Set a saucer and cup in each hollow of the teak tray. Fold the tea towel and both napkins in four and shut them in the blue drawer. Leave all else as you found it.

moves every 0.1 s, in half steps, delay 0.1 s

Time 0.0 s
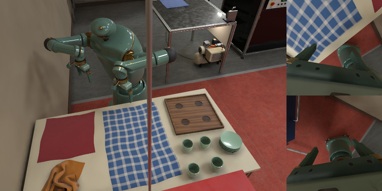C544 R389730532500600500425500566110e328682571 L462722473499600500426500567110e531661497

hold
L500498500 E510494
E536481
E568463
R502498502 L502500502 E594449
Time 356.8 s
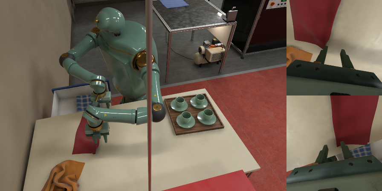C544 R434730455500600500400500493041e379672503 L436730400500600500600500508042e509680405

R486492495497488500500 L499494507501488501500
R471488490496476499505 L502488513504476501508
R461488487496470499500e480518514 L502486518504470501500
R458490484496468499505 L504490520504470501504
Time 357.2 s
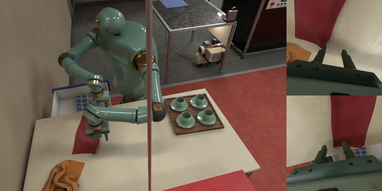C544 R430728453501600498402500481049e377673504 L436729401499600502598501519050e509679405

R459492483496468499500 L504492520504470501500
R459492483497468500504 L503490521503468500505
R459494483497470500500 L501492523503468500500
R461494481496470499504 L501494523504468501504
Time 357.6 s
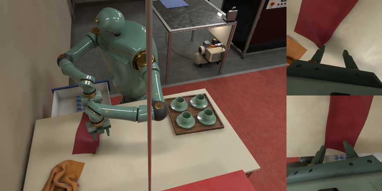C544 R421727449502600496409500458058e374676507 L436727406497600504591501542059e511678405

R465496479496468499500 L499496523504470501500
R468496479496468499503 L496496523504470501503
R472496480496470499500 L493496526503468503500
R475498480497470497503 L490498526503468503503
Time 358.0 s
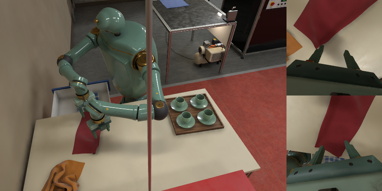C544 R413726444505600494421500438065e372679509 L436726410495600506579500562066e512676405

R478500480499468499500 L490498526503470503500
R478500480499468499504 L489498525501470501504
R479500479496470499500 L486500525501468501500
R480502480496470499503 L486502525501468501503
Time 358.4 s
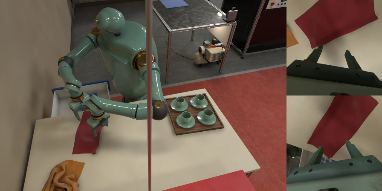C544 R408726440508600495438501421072e373681508 L433726416492599506562501578073e511676405

R483502480497468497500 L487502523503468503500
R485502481497468497503 L489502522503470503503
R486504482499468499500 L489504522501470501500
R489506482499468499503 L487506523499468501503
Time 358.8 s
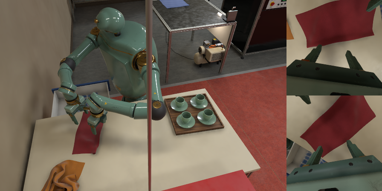C544 R404727435511599495459500409078e376683507 L430727421489599506542500591079e509676404

R492506482499470499500 L489506522499468501500
R495506482497470500500 L488506519501470501500
R495506485499472501500 L490506518501472501500
R498506487500474500504 L491506516499474501504
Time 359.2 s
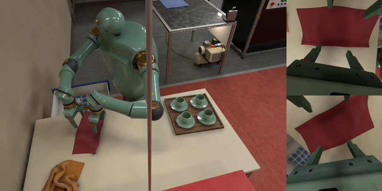C544 R403728431513599497481500402081e381683504 L428728425487599503520500598082e506676404

R498504490499480499500 L492504512499480501500
R498502493497486500500 L495502509501486501500
L498502506
R500500500500498500500 L500500503
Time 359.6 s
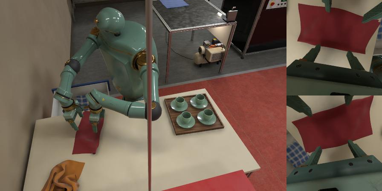C544 R402729429514599499494500400085e385683502 L426729427486599501506500600086e504676404

hold
R500498500
hold
hold
R501508499 L497508500500498503500
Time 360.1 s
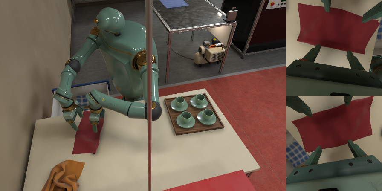C544 R402729429514599499495500400085e386682501 L426729427486599501506499600086e504676404

R500520497500498500500 L494520500499496507500
R501530496500494500500 L490530499499494510500
R502536494500492497500 L487536499499492510500
R501536496 L489534501499494510500
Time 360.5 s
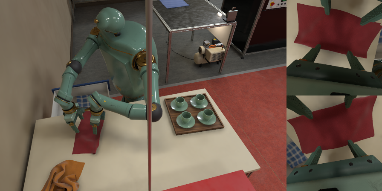C544 R402734428514599500498500400085e387684501 L424734427480598501503500600086e505679404

R500530497500498500500 L492530500499496507500
R501522499 L494524500499498504500
R503520500 L499520501
R501518501 L500516500
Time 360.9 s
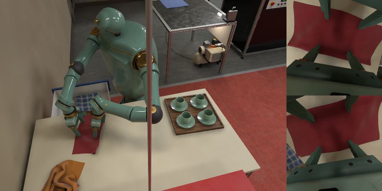C544 R402741427515599500499500400085e391686500 L423741427476597500500500600086e505683405

R501514501 L500514500
R500510500 L499510501
R500508500 L500508503
hold
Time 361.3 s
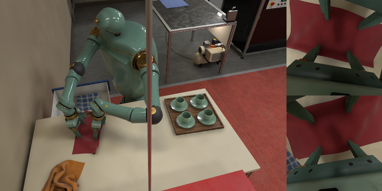C544 R402744427515599500499500400085e392687500 L422743427476597500500500600086e505685406

hold
hold
R501500501 L500500500
R501504501 L500504500
R501506501 L500506500
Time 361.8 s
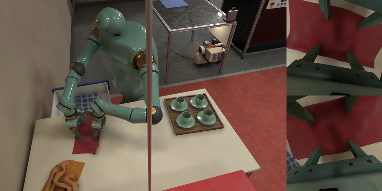C544 R403744427515599500499500400085e392687500 L422744427476597500500500600086e505685406

R503506500 L499506501
R503506500 L497504500
R501508501 L497506500
hold
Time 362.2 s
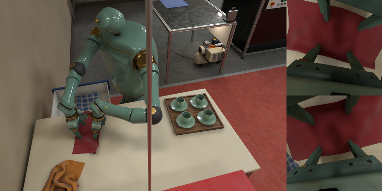C544 R403745427515599500499500400085e393687500 L422745427476597500500500600086e505686406

L500506500
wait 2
R501508501501500499490 L500508500500500500490
R501508501501500499490 L500506500500500500490
R501506501500498500490 L500506500500500500490
R499506501
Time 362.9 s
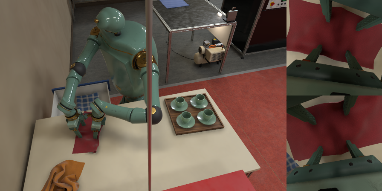C544 R403745427515599500499500400076e393687500 L422745427476597500500500600076e505686406

R499508501501500499494 L500506500500500500493
hold
L500508500
R499506501 L500508500499500499504
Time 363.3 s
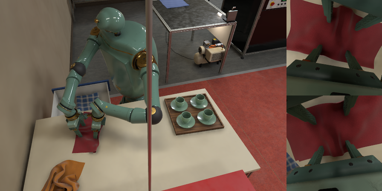C544 R403745427515599500500500400070e393687500 L422745427476597500500500600076e505686406

hold
R499508501 L501506499
R499508501500500500492 L501506499500500500492
hold
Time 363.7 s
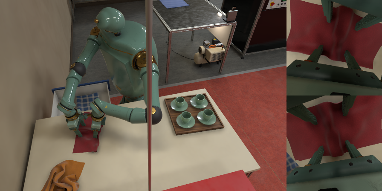C544 R403745427515599500500500400070e393687500 L422745427476597500500500600070e505686406

L501508499
hold
R499506501500500500493 L500508500499500499492
hold
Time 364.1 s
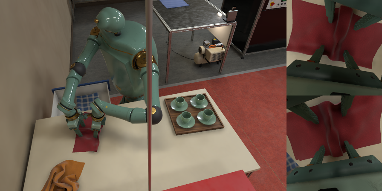C544 R403745427515599500500500400062e393688500 L422745427476597500500500600063e505686406

R499508501 L501506499
L501506499500500500503
R500508500500500500492 L501508499500500500494
L501508499500500500490
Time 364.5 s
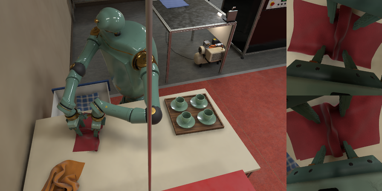C544 R403745427515599500500500400056e392688500 L422745427476597500500500600057e505686406

hold
L500508500499500499503
R499508501500500500493 L500508500499500499495
hold
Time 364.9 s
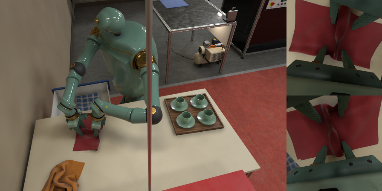C544 R403745427515599500500500400048e393688500 L422745427476597500500500600050e505686406

hold
L501506499
R499508499501500499492 L501508499500500500490
L501508499500500500490
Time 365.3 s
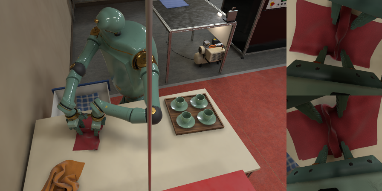C544 R403745428515599499500500400042e392688500 L422745427476597500500500600043e505686406

L501508499499500499503
R499508501
R499508501500500500494 L500506500500500500490
L500508500500500500490
